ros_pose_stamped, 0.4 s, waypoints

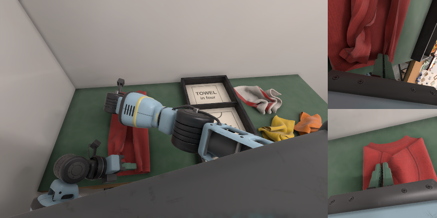R 661 46 827, 69 -7 -72, -11 -99 0, 5. L 328 50 825, 6 -68 -73, -12 -73 67, 2. Base. Head -15 52. Camera 129 -20 1399, 59 -16 -79, -26 -97 0
right_pose: {position: {x: 0.6611, y: 0.0461, z: 0.8268}, orientation: {x: 0.927, y: -0.052, z: 0.371, w: 0.019}}
right_gripper: {position: 0.0053}
left_pose: {position: {x: 0.3278, y: 0.0496, z: 0.8246}, orientation: {x: 0.930, y: -0.046, z: 0.051, w: 0.362}}
left_gripper: {position: 0.0022}
base: {forward: 0.0000, left: 0.0000, turn_left: 0.000}
head: {pan: -0.263, tilt: 0.909}

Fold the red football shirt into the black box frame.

right_pose: {position: {x: 0.6611, y: 0.0459, z: 0.8257}, orientation: {x: 0.927, y: -0.053, z: 0.370, w: 0.018}}
right_gripper: {position: 0.0078}
left_pose: {position: {x: 0.3279, y: 0.0495, z: 0.8247}, orientation: {x: 0.929, y: -0.046, z: 0.051, w: 0.363}}
left_gripper: {position: 0.0172}
